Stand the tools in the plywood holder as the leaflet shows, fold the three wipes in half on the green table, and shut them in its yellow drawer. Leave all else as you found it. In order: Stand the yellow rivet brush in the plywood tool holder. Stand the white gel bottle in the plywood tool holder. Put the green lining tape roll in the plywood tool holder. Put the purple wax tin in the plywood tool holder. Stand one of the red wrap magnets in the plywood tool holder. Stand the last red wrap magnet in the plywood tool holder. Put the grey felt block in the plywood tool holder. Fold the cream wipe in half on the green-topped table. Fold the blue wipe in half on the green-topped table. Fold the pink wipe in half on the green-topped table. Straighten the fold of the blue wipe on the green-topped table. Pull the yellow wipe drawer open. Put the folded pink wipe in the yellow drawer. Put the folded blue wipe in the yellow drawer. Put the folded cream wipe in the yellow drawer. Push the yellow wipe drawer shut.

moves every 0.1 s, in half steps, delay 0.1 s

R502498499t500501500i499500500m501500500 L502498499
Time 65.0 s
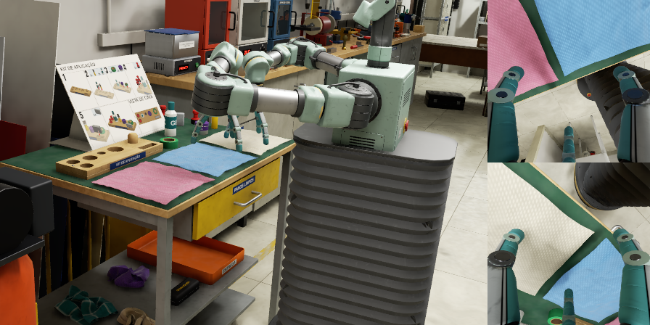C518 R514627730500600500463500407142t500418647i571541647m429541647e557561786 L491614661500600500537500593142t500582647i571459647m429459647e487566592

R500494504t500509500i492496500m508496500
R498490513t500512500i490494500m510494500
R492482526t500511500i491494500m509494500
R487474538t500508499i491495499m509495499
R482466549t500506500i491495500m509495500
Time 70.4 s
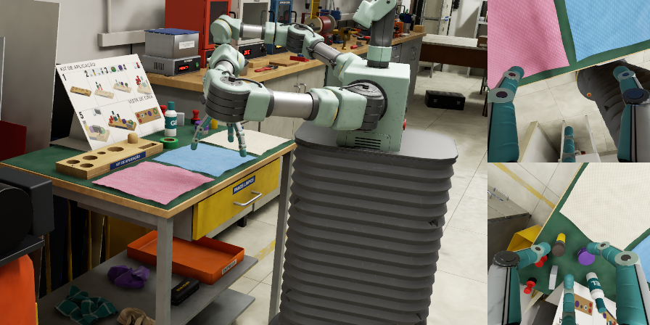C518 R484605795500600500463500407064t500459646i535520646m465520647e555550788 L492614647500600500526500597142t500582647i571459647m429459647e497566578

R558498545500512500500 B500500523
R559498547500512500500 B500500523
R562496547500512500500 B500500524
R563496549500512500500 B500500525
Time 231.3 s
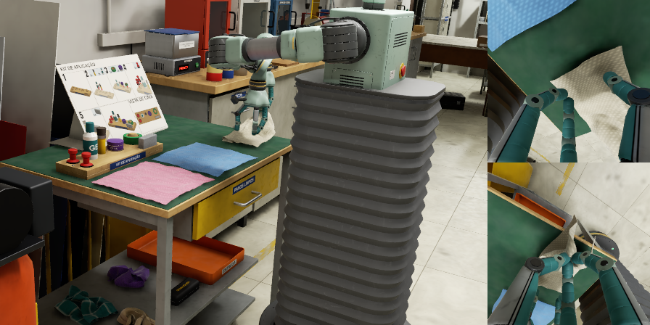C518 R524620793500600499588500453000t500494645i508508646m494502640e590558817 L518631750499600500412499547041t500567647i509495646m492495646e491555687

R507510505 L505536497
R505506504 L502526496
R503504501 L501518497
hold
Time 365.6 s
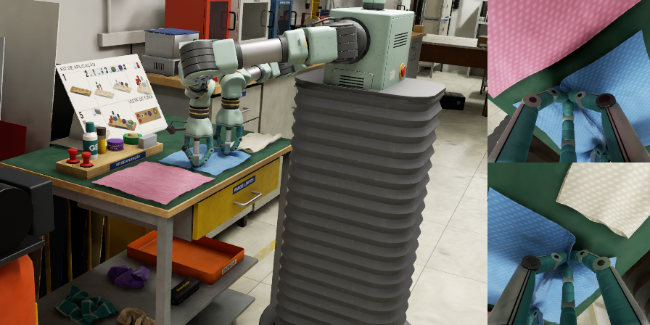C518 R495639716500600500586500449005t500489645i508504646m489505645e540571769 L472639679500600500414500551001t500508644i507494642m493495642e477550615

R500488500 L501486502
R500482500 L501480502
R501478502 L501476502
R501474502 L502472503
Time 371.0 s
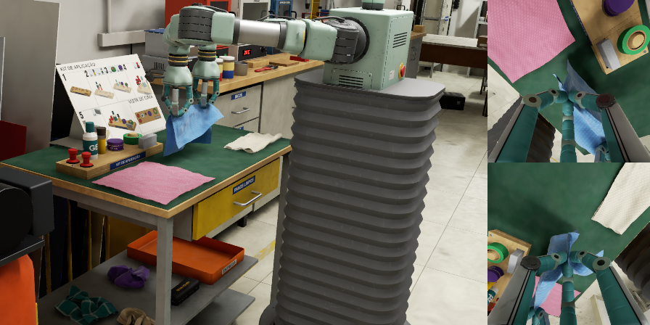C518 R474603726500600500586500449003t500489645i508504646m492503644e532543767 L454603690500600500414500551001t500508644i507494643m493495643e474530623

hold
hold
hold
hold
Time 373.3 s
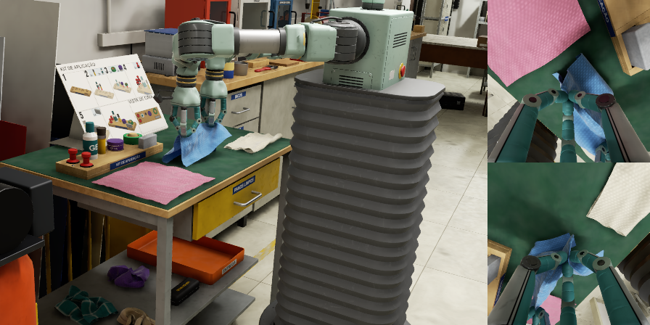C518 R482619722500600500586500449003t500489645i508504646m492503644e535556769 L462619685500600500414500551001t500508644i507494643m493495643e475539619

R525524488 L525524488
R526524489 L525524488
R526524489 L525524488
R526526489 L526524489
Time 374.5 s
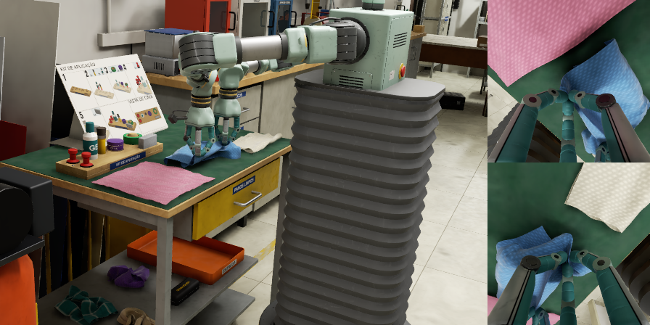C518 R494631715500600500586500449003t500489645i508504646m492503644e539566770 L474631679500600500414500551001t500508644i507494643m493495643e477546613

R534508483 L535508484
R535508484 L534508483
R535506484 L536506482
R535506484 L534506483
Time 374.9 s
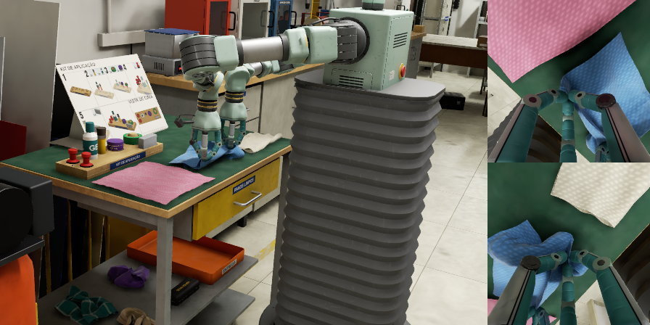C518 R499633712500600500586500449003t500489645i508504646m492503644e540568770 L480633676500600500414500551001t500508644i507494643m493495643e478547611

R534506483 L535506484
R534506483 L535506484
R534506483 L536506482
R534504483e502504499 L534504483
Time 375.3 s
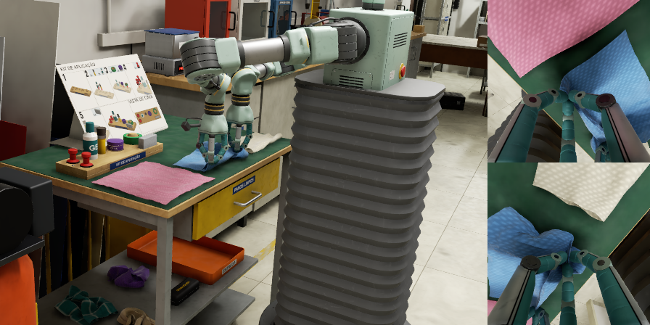C518 R505635710500600500586500449003t500489645i508504646m492503644e540570770 L485635673500600500414500551001t500508644i507494643m493495643e479549608

R533504485e500498500 L532502484
R528502488e497496499 L528502488
R524502489e499500498 L525502490
R518502492 L518502492
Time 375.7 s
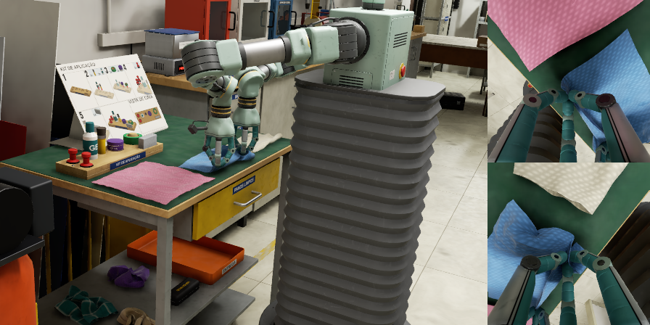C518 R509635707500600500586500449003t500489645i508504646m492503644e540570770 L489635671499600500414500551001t500508644i507494643m493495643e479549607

R515500494 L515500494
hold
hold
R504498500
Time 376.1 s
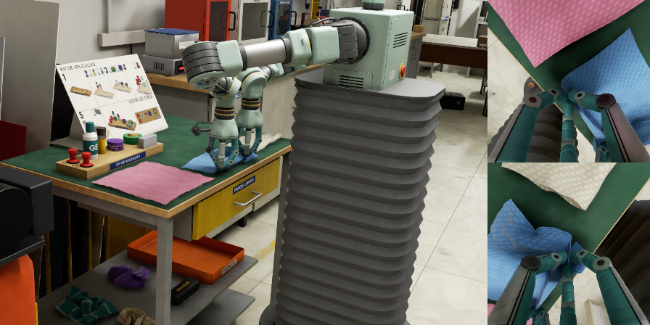C518 R511636706500600500586500449003t500489645i508504646m492503644e540570770 L492636669500600500414500551001t500508644i507494643m493495643e480550606

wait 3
R501494502 L501492502
R499490503 L499488503
R496482505 L498482504
R494478506 L496478505
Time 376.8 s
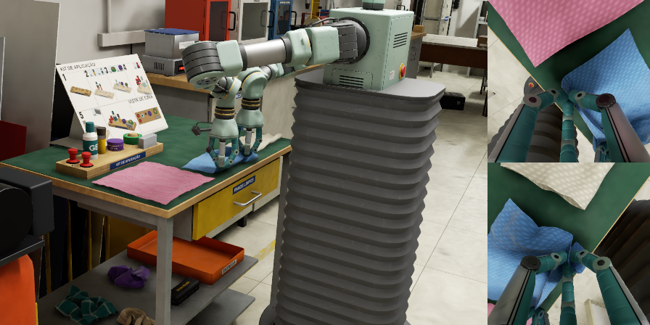C518 R511636706500600500586500449003t500489645i508504646m492503644e540570770 L492636670500600500414500551001t500508644i507494643m493495643e480550606

R492472507 L491472505
R491466508 L490466506
R487462510 L486462508
R487458510 L487458510
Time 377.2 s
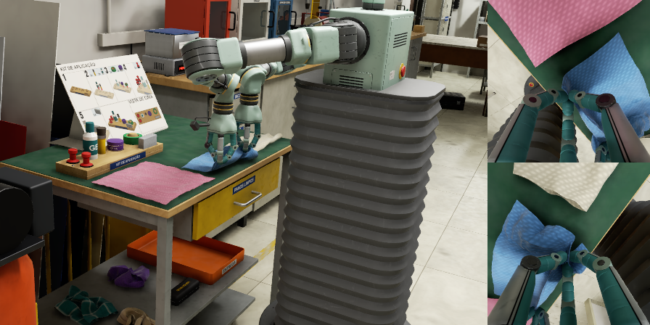C518 R510632707500600500586500449003t500489645i508504646m492503644e539567770 L490632670500600500414500551001t500508644i507494643m493495643e479548606

R487458510 L487456510
R488456507 L491456508
R491456505 L492454507
R495454503 L496454505
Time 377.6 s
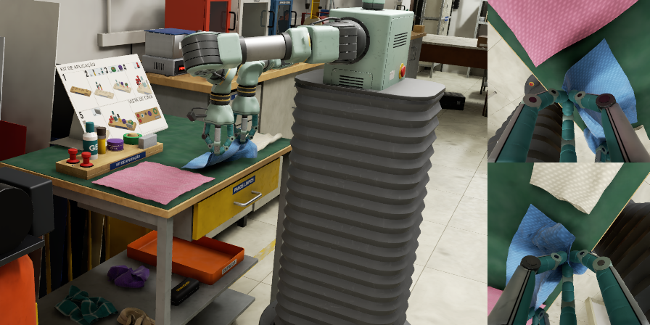C518 R507625708500600500586500449003t500489645i508504646m492503644e538562771 L487625672500600500414500551001t500508644i507494643m493495643e479544606

R501452502 L499452503
R503452501 L504454500
R507452500 L504452500
R506454499 L506454499e500470496
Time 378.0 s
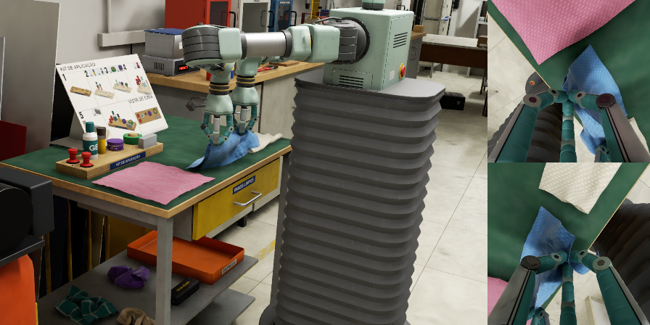C518 R506617709500600500586500449003t500489645i508504646m492503644e536556772 L487617672500600500414500551001t500508644i507494643m493495643e479539605

R508454498 L506452499
R508454498 L508454498
R510454497 L510454497
R511454496 L511454496
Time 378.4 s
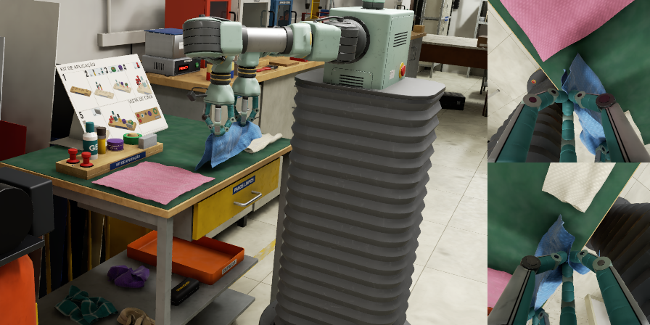C518 R507610708500600500586500449003t500489645i508504646m492503644e536552772 L487610672500600500414500551001t500508644i507494643m493495643e479535604

R513456495 L515456494
R515460494 L515460494
R515466494 L515466494
R514470496 L514470496
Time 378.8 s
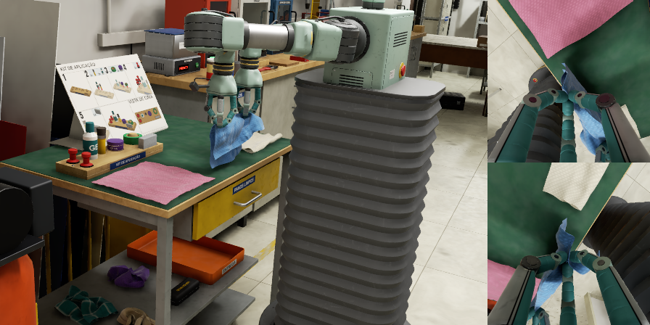C518 R509604707500600500586500449003t500489645i508504646m492503644e535548772 L489604671499600500414499551001t500508644i507494643m493495643e480531603

R510476497 L511476498
R508482498 L508482498
L506488499
hold
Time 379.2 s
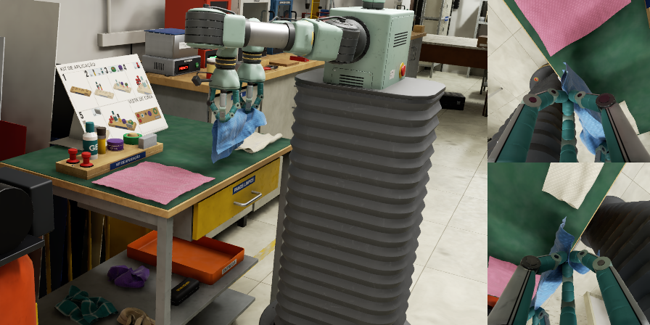C518 R510600707500600500586500449003t500489645i508504646m492503644e535545772 L490600670499600500414499551001t500508644i507494643m493495643e480529602

hold
hold
hold
hold
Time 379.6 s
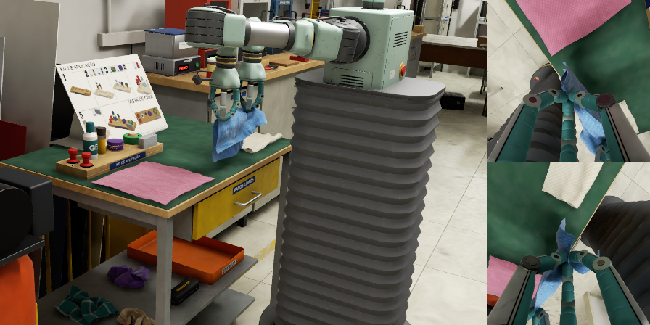C518 R510599707500600500586500449003t500489645i508504646m492503644e534545772 L491599670500600500414500551001t500508644i507494643m493495643e480529602

hold
R503500501 L503502501
R503506501 L501506502
R501512502 L501512502
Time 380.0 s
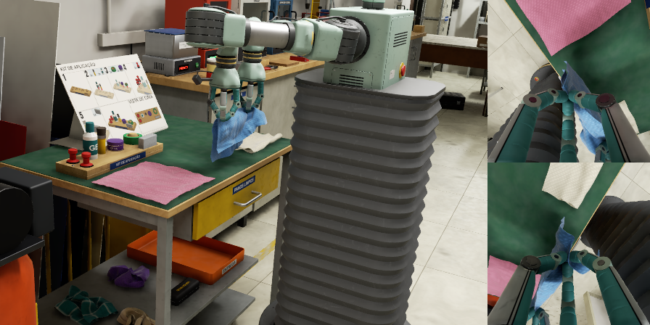C518 R510599707500600500586500449003t500489645i508504646m492503644e534545772 L491599670500600500414500551001t500508644i507494643m493495643e480529602

R499518503 L499514503
R493522504 L498520504
R491526505 L494524506
R486528508 L489528509
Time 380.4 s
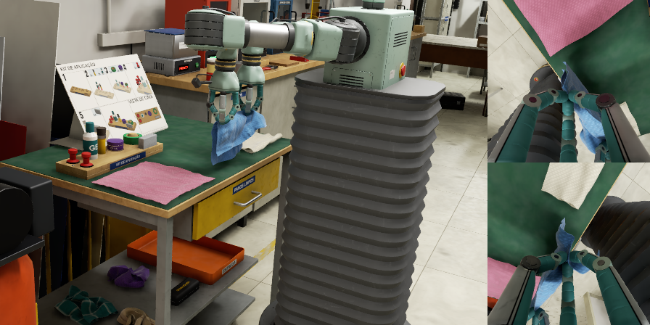C518 R510602707500600500586500449003t500489645i508504646m492503644e535546772 L490602670500600500414500551001t500508644i507494643m493495643e480530602

R484528512 L485528511
R480528514 L484528512
R478528515 L482526513
R477526513 L480526514
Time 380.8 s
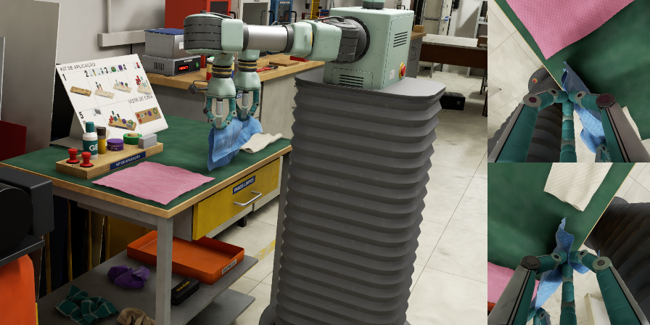C518 R507607708500600500586500449003t500489645i508504646m492503644e535549772 L487607672500600500414500551001t500508644i507494643m493495643e479533604

R476526514 L479524512501500502500
R476526514 L479524512
R477526516e503524498 L479524512
R477526516 L478526515
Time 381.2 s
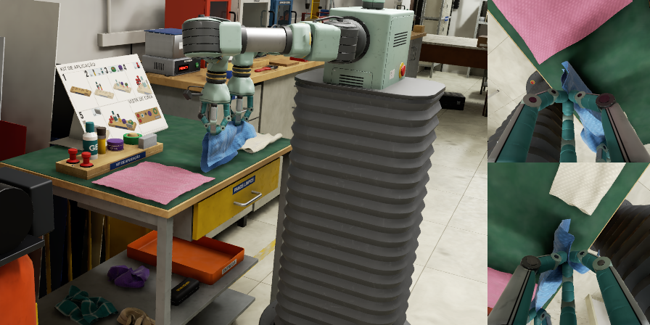C518 R502612711500600500586500449003t500489645i508504646m492503644e536552772 L484612674499600500414499551001t500508644i507494643m493495643e479536606

R478526515 L478526515
R477524516 L478524515
R477526516 L480524514e494506517
R476526514 L479524512e494508522
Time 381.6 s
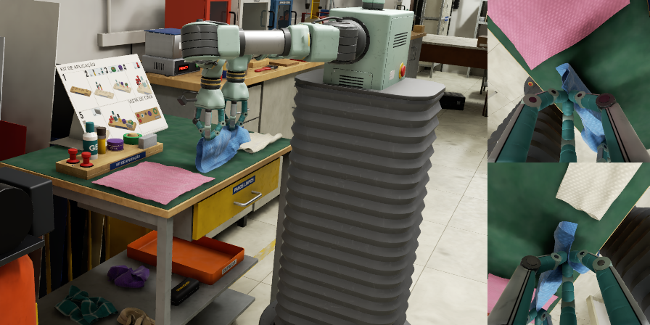C518 R497617713500600500586500449003t500489645i508504646m492503644e536556772 L479617676499600500414499551001t500508644i507494643m493495643e478539609

R477526513 L479524512
R477526516 L479524512
R477524516 L480524514
R477524516 L480526514
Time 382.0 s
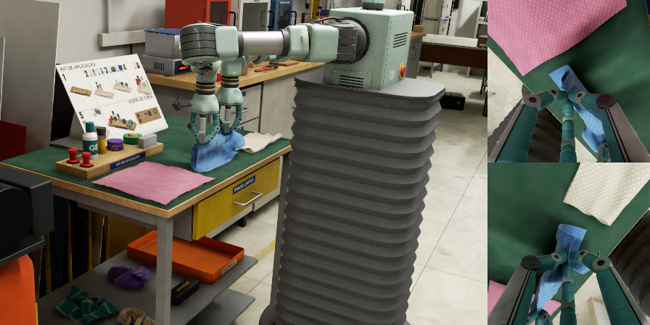C518 R493622715500600500586500449003t500489645i508504646m492503644e536558771 L476621678499600500414499551001t500508644i507494643m493495643e477540611

R477524513 L480526514
R476526514 L478524515
R474524515 L478522515
R473522518 L476522514
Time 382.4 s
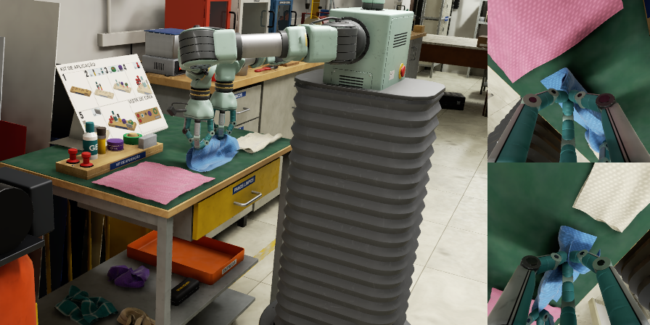C518 R489626718500600500586500449003t500489645i508504646m492503644e536560769 L472626680499600500414499551001t500508644i507494643m493495643e476542614

R473518518 L476520514
R472516519 L474518515
R472514519 L475516517
R469514518 L473514518
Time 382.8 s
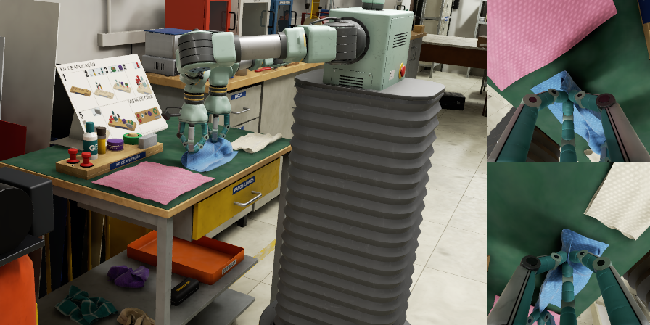C518 R484630720500600500586500449003t500489645i508504646m492503644e536561767 L467630682499600500414499551001t500508644i507494643m493495643e476545617

R471514517 L473514518
R469512518 L471512517
R470510520 L472512519
R470510520 L471512517
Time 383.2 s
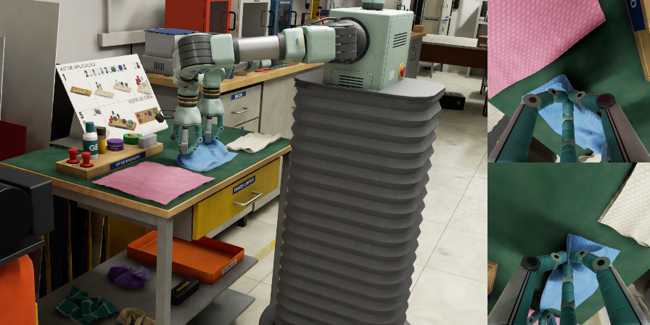C518 R478633723500600500586500449003t500489645i508504646m492503644e535562764 L462633685499600500414499551001t500508644i507494643m493495643e475547621

R470508520 L473512518
R470508520 L473510518
R471504517 L475506517
R477504516m520490487 L477504516
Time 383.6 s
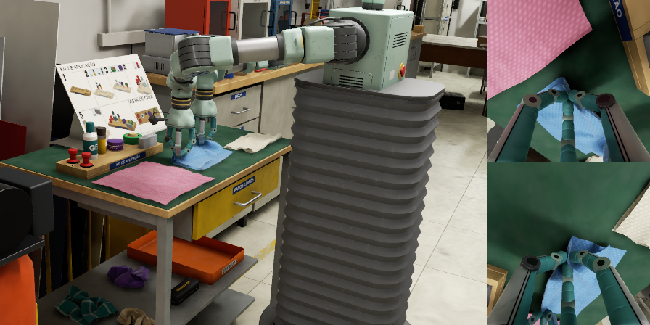C518 R472635727500600500586500449003t500489645i508504646m492503644e533562759 L456635688499600500414499551001t500508644i507494643m493495643e475549626

R480502514 L481502511
R485500511 L486502508
R489500509 L490500506
hold
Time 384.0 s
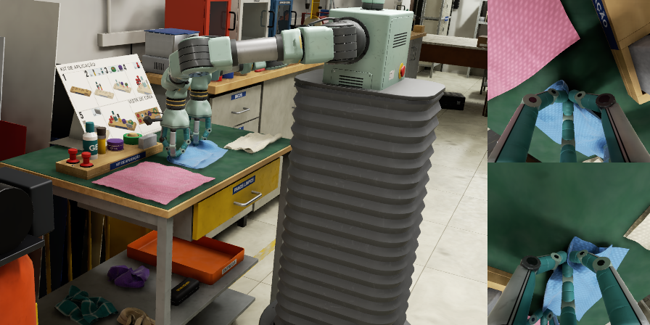C518 R468636729500600500586500449003t500489645i508504646m492503644e532562756 L453636690499600500414499551001t500508644i507494643m493495643e475549628

L499498503
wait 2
Rt500514492i479489485m517492489 Lt500488493i487509491m513509491
Rt500504496i491496493m506498496 Lt500499498i497503497m503503497
Rt500492500i506504499m493506502 Lt500511502i509497503m491496503
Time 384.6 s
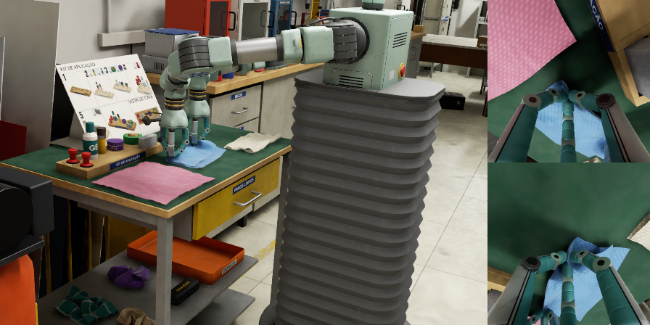C518 R467636729500600500586500449003t500488645i508504646m492503644e532562755 L452636691499600500414499551001t500508644i507495643m493495643e475550629

Rt500489501i512508500m488509503 Lt500515503i513494504m487494504
Rt500488502i513509501m487510504 Lt500514503i514493505m486493505
Rt500493501i509506501m492506502 Lt500507501i508495502m492496502
Rt500498501i503502501m497502501 Li503498501m497498501
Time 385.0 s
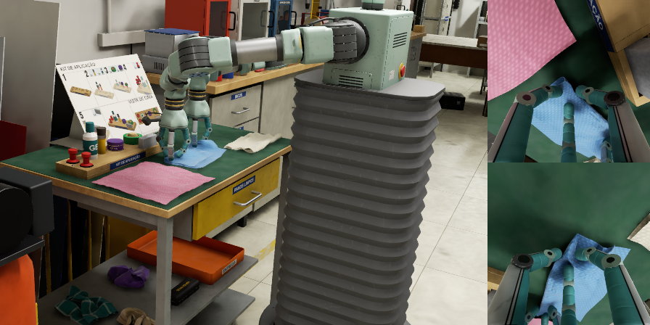C518 R467636729500600500586500449028t500477646i519511646m481511647e532562755 L452637691499600500414499551028t500523647i519489647m481489647e475550629

hold
Rt500501500
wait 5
R504494500 L503494501
R504490500 L503490501
R503486501 L503484501
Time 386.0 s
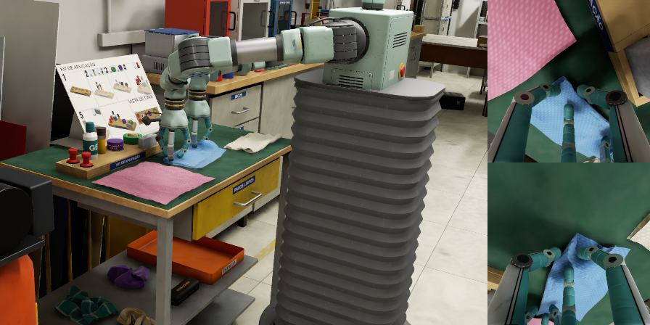C518 R467636729500600500586500449030t500477647i520512647m480512647e532562755 L452636691499600500414499551031t500523646i520488647m480488647e475550629

R504480502 L503480501
R507476500 L504474500
R509470499 L508468498
R513468495 L515466494
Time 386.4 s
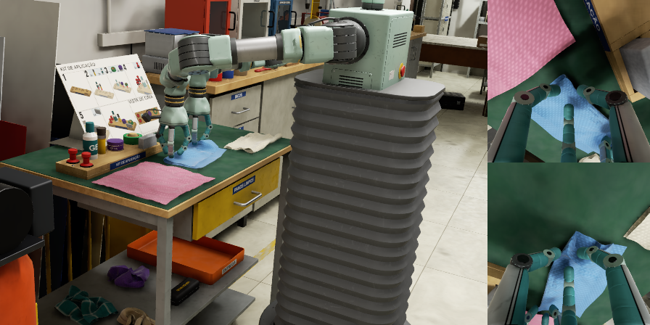C518 R467633729500600500586500449030t500477647i520512647m480512647e531560756 L452633691499600500414499551031t500523646i520488647m480488647e474548629

R520468491 L524468489
R526474489 L530476485
R531482486 L532482484
R531488486 L533488485
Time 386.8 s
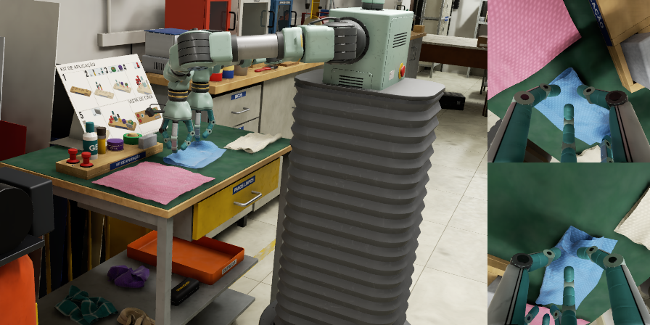C518 R471629728500600500586500449030t500477647i520512647m480512647e532558761 L456629689499600500414499551031t500523646i520488647m480488647e474545624

R528492488 L529492486
R522494490 L525494488
R518494492 L520496491
R513496495 L515496494
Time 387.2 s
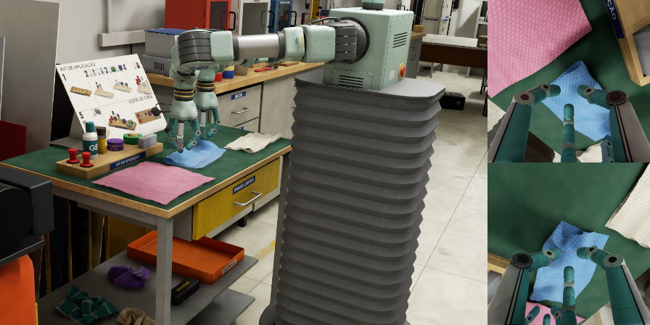C518 R474628726500600500586500449030t500477647i520512647m480512647e533558763 L460628687499600500414499551031t500523646i520488647m480488647e475544622

hold
hold
hold
R510500501t500504500i496498500m504497500 L508500502t500496500i496503500m504502500
R514502501t500505500i495497500m505497500 L514502504t500495500i495503500m505503500
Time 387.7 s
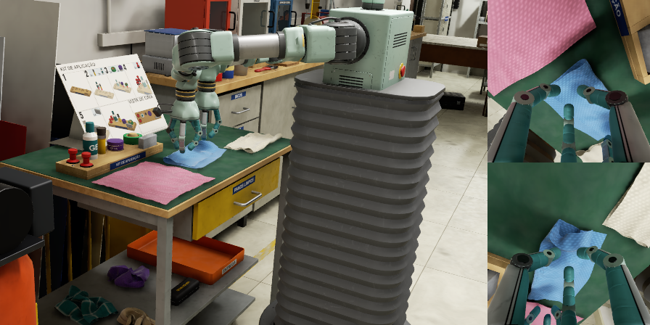C518 R475628725500600500586500449030t500477647i520512647m480512647e533558764 L461628686499600500414499551031t500523646i520488647m480488647e475544621

R523508503t500505500m505497500 L524508505m505503499
R527512503t500501500i499499499m502499499 L528512505t500495500i496502499m505503499
R527520503t500505498i492496496m508495496 L530518504t500497499i495503498m505503498
R523524503t500502500i498499500m502499500 L524522502t500492496i488507494m512507494
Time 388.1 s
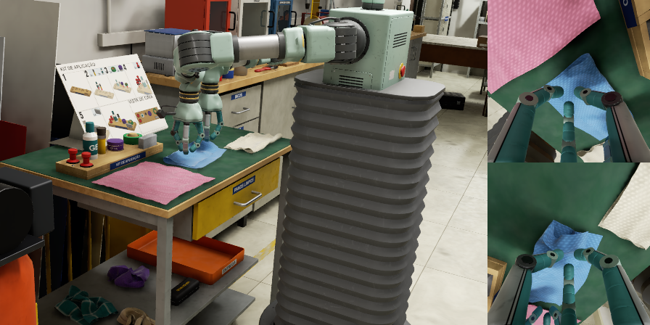C518 R479630726500600500586500449018t500483646i515509646m486508646e535560767 L465630687499600500414499551016t500517646i514492646m486492646e475546621

R515524503t500505498i493496497m507496497 L515522503t500498499i496502499m503502499
R508518502t500510495i488493493m512493493 L510520501t500494497i492504496m507504496
R504512500t500499501i502501501m499501501 L504512500t500503502i503498502m497498502
Rt500501500i499499500m501499500 Lt500498500i497502499m503502499
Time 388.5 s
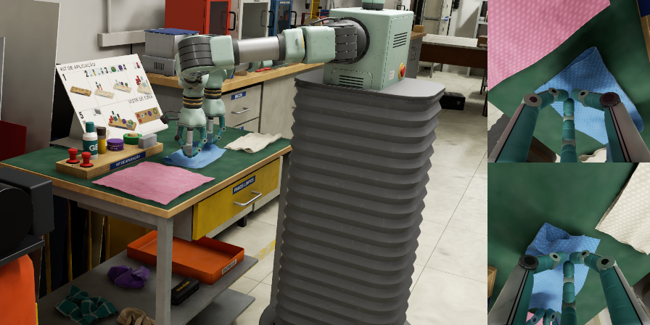C518 R480634726500600500586500449000t500490643i507504642m494503642e536562767 L466634687499600500414499551003t500512644i507496643m493496643e475548622

Rt500495503i506504504m493504504 Lt500504502i504498502m496498502
Lt500502502i505497503m495497503
hold
Ri502501501
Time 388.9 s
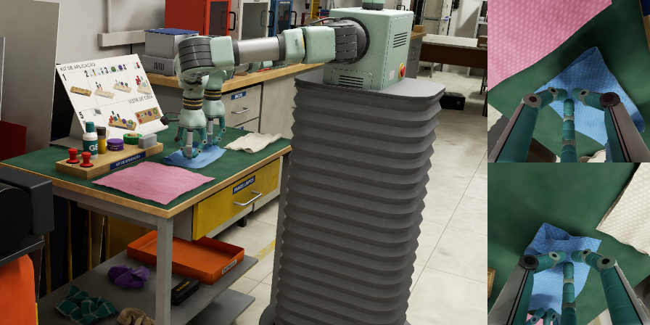C518 R480634726500600500586500449012t500486646i512507646m488507646e536562767 L466634687499600500414499551010t500515646i511494646m489494645e475548622

R503500501 L503500501
R503506501 L503508501
R503514501 L503514501
R503516501 L503518501
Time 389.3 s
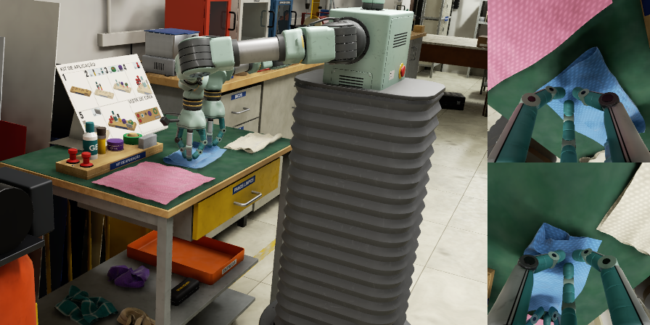C518 R480635726500600500586500449014t500485646i513507646m487507646e536563767 L466635687499600500414499551014t500515647i513492647m487493647e475549622

R503516501 L503516501
R504512502 L503512501
R505510501 L503508501
R504506500 L503506501
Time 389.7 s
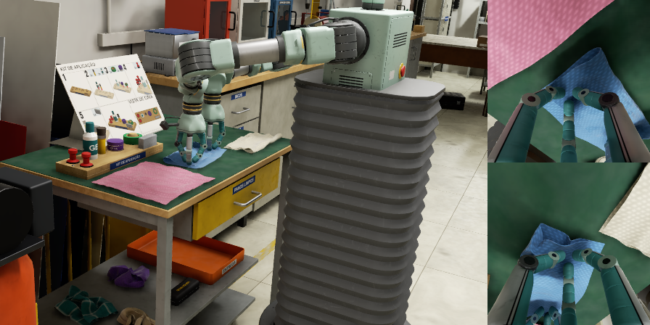C518 R480638726500600500586500449014t500485646i513507646m487507646e536564766 L466638687499600500414499551014t500515647i513492647m487493647e476551622

R504504500t500499500 Li501500500
L503504501
Ri501501501 L503502501
R506502499t500499501m500502501 L504502500
R511502498i501502501 L509502499
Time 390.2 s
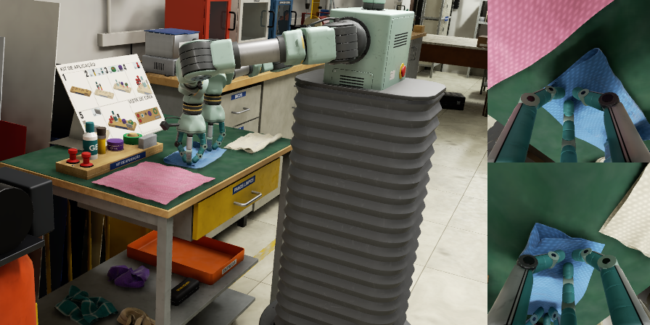C518 R480638726500600500586500449014t500485646i513507646m487507646e536565766 L466638687499600500414499551014t500515647i513492646m487492646e476551623

R514500496 L512500497
R520502495 L518500494t500501500
R527502494i501502501 L524502493m498499501
R532502491t500501500m500502501 L526502492i500498501
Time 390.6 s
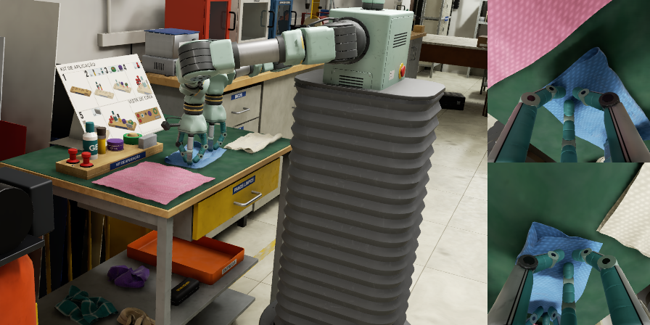C518 R481638725499600500586501449014t500484647i513507646m487507647e537565767 L467638686499600500414499551014t500516647i513494646m487493646e476551622

R533502490i501503501 L527500491m498498501
R532502491m499503500 L526502489t500499499i501497501
R528502493 L525502490m498497501
R524502493 L521502492
